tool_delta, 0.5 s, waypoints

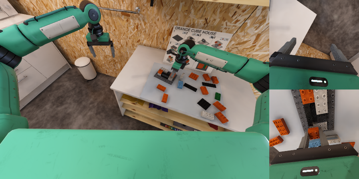R 295 496 487, 0 100 0, 58 0 81, 30. L -192 339 495, 0 100 0, -100 0 1, 110. Base. Camera 574, 0 82 57, 100 0 0

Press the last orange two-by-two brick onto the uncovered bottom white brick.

R503501522500500500470 L500500500500500500500 B500501500
